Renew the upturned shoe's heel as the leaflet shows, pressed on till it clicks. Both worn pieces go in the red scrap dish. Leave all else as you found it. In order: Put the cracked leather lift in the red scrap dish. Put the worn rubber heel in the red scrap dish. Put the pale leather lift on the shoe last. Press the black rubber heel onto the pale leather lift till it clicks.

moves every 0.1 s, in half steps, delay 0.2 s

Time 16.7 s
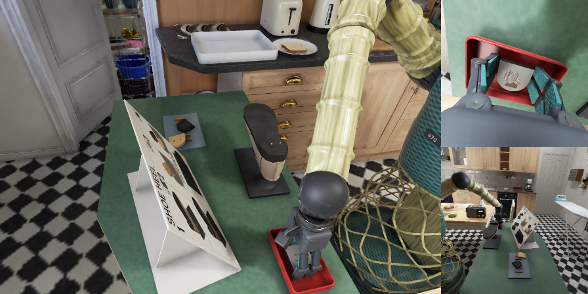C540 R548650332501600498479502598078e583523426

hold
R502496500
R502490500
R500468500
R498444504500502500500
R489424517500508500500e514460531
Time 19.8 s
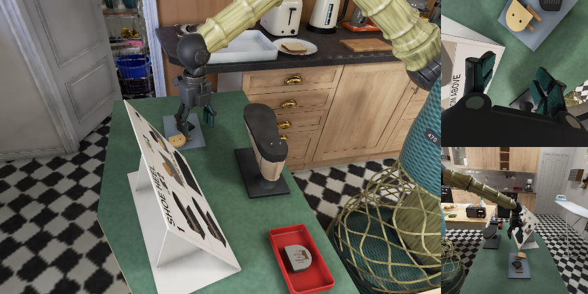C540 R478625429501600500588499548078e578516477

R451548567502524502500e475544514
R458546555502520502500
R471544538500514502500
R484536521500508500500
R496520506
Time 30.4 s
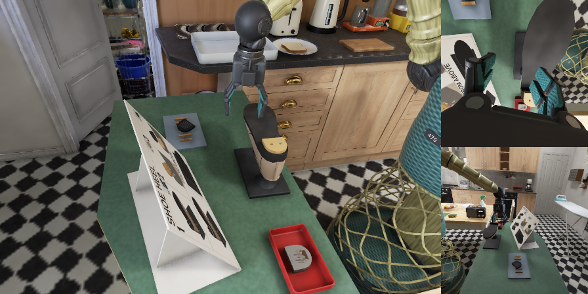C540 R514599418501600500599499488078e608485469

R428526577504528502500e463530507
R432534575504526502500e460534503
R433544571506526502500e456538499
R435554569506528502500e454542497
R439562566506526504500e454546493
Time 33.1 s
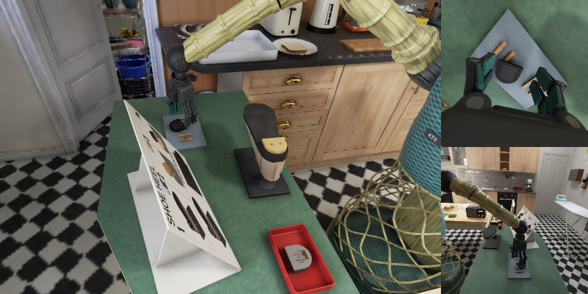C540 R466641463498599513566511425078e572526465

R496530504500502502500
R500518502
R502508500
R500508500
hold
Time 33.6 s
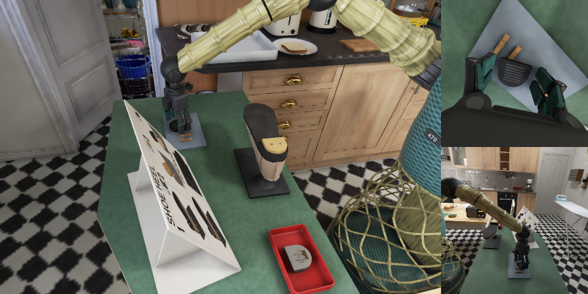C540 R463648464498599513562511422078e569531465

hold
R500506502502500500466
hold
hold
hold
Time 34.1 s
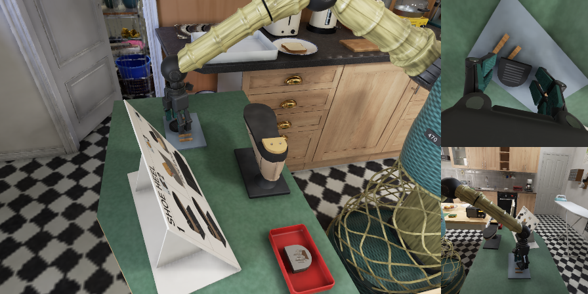C540 R463649464498599513562511422062e569531466

hold
hold
R500496498
R502488496
R502468494
R507450490500498500500
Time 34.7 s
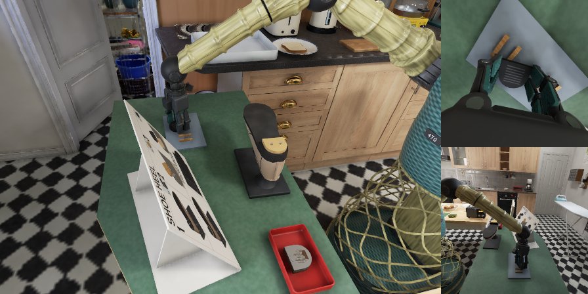C540 R463648464498599513562512422057e569531465

R520436479498492498500
R535432466496484498500
R551430456496478496500e542432507
R562430448494474494500
R564430447494470496500
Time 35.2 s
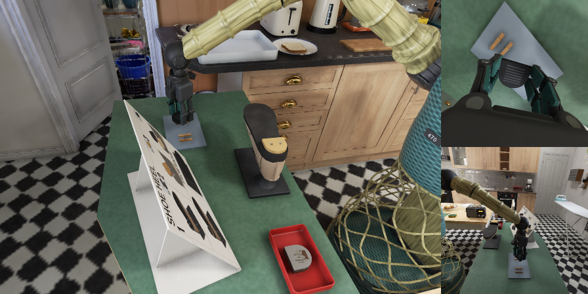C540 R470632457498599511570509429057e577517465

R564432445494470496500
R568432443494470494500
R571434441494470494500e551444518
R573440439494468496500
R575448437494468496500
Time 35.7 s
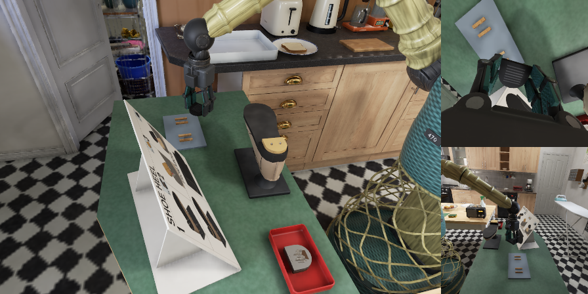C540 R490611439499600505589503454057e592499467

R577456433494468496500
R579464432496468498500e545462511
R581472432496468498500
R581480432496468498500
R584490428498468498500
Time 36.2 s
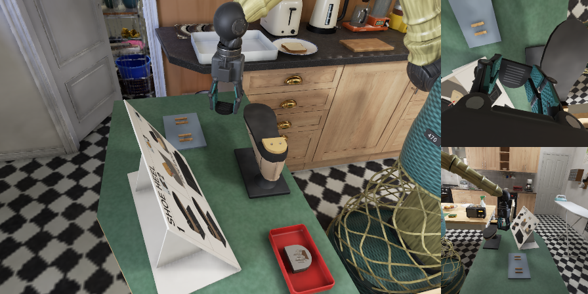C540 R512601421499600501599501484057e606486469

R584496426498468498500e531478494
R579502432498470498500e522484498
R571506441498474498500e519488493
R556506454498480498500e513492493
R539504467498486498500e508496497
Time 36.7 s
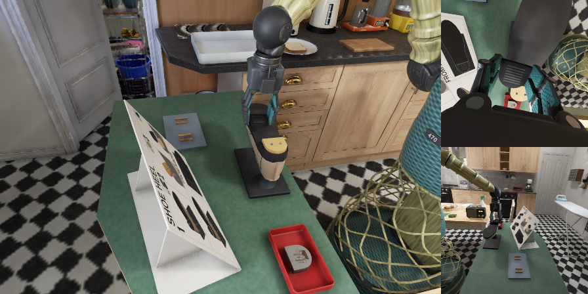C540 R533601403500600500599500511057e615480466

R521502482498492498500e502498498
R509502493500496500500
R502500496
hold
hold
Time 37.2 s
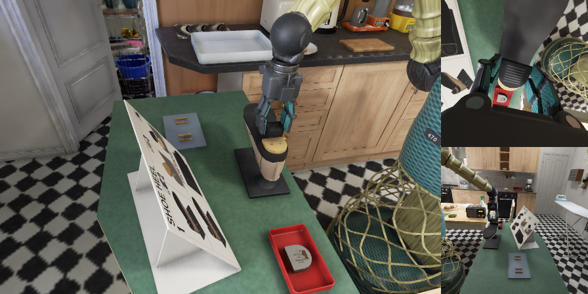C540 R537601399500600499599500517057e616479465

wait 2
R502500496
R503502490
R504504476
R506506466e491508481
R506510466e491508483
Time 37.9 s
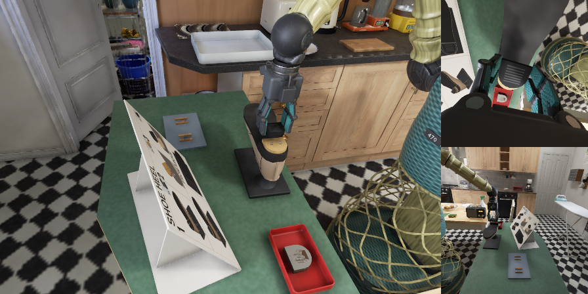C540 R537602398500600499599500517057e616479462

R504512476498500500500e491508485
R503512486
R502514494
R500516500
R500518500
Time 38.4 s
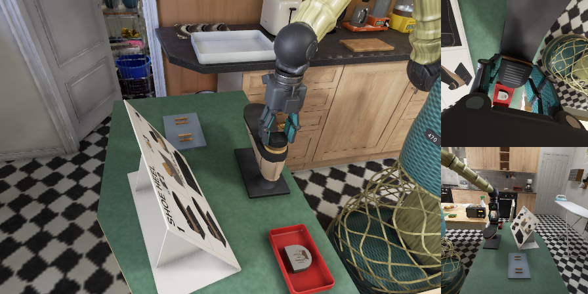C540 R538605391501600499599500517058e614481459

R500516500
R500522500
R500524500
R500524500
hold
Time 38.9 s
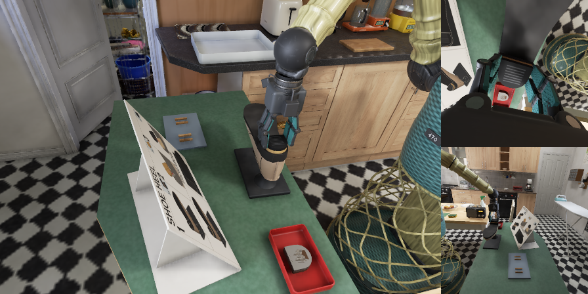C540 R538607391501600498599500517059e613482459

hold
R500520500
R500514500
R500508500
R500502500
R500498500
hold
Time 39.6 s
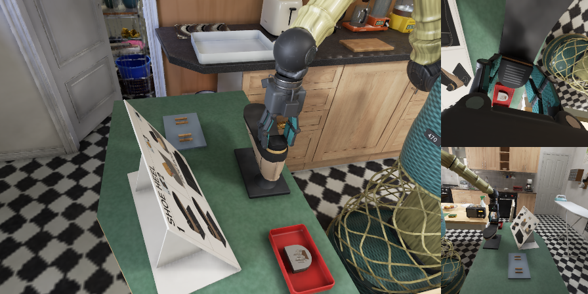C540 R538607391501600498599500517059e614482458

R500496500
hold
hold
R500500500
hold
hold
hold
R500500500500500500519
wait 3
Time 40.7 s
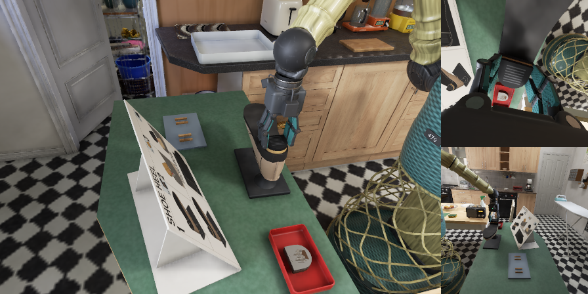C540 R538607391501600498599500517078e614481459

hold
hold
R502492500
R502482500
R502458500
R506436502
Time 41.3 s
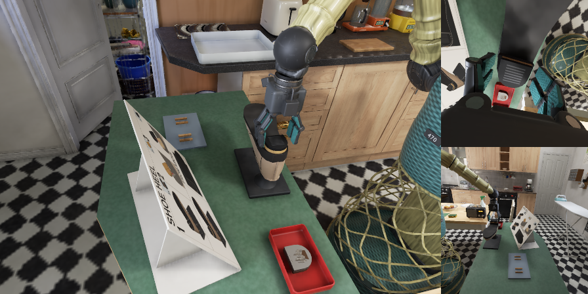C540 R538604392501600499599500517078e615481459

R523424510e540474527
R537422519e550470536
R537436521e546474531
R529454516e534480523
R518476507e519490513
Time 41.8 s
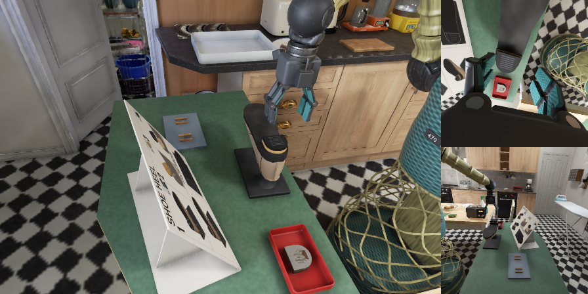C540 R545585395500600498599500517078e627473466

R508490505
hold
hold
hold
hold
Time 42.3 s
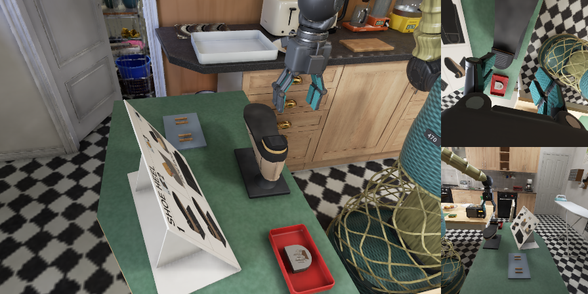C540 R547582396501600498599500517078e630472468

hold
hold
hold
hold
hold
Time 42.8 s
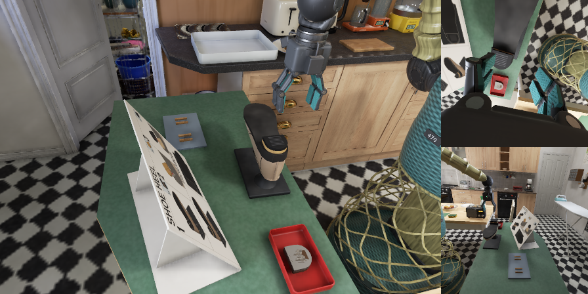C540 R547582396501600498599500517078e629472468

hold
hold
hold
hold
hold
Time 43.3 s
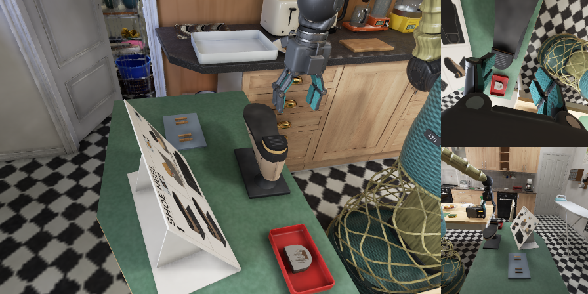C540 R547582396501600498599500517078e629472468

done
